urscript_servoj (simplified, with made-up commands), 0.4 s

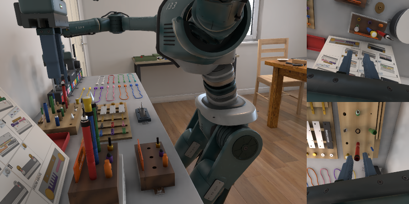R joints 95 33 -98 72 -84 86 -71, 563 -209 158, -1 -1 -100, 94 34 -1, 24. L joints 128 74 -109 111 -74 102 -137, 381 356 291, 1 -1 -100, -9 100 -1, 27. Torso joints 392. Base. Camera 232 785 354, -6 -95 -30, -100 7 -5
right: servoj([1.6529, 0.5724, -1.7173, 1.2635, -1.4728, 1.5080, -1.2394])
right: rq_move(198)
left: servoj([2.2324, 1.2873, -1.8949, 1.9450, -1.2869, 1.7796, -2.3941])
left: rq_move(191)
set_torso([0.392])
set_base([0.000, 0.000, 0.0000])

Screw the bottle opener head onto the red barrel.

right: servoj([1.7066, 0.5858, -1.7550, 1.4017, -1.4428, 1.4983, -0.4856])
right: rq_move(209)
left: servoj([2.2337, 1.2873, -1.8941, 1.9438, -1.2858, 1.7814, -2.3948])
